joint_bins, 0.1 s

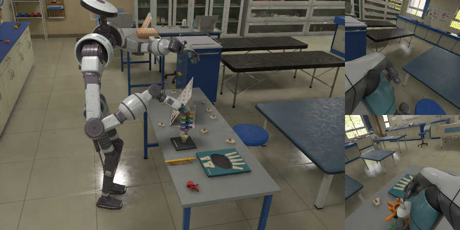R joints 12 39 -17 131 5 -75 102, 603 -238 258, 53 45 -72, 65 -76 -1, 32, tips 24 22 136, 24 94 137, 9 55 91. L joints 40 62 -29 122 21 -84 125, 693 402 396, 66 -25 -70, -34 -94 1, 31, tips 24 -23 135, 24 -94 137, 9 -54 93. Torso joints 562. Base. Camera 607 -2115 1210, -4 89 -46, 100 6 3

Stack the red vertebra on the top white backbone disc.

127 129 130 130 130 127 128 67 128 128 128 128 128 128 128 128 128 128 128 128 128 128 128 128 66 128 128 128 128 128 128 128 128 128 128 128 128 128
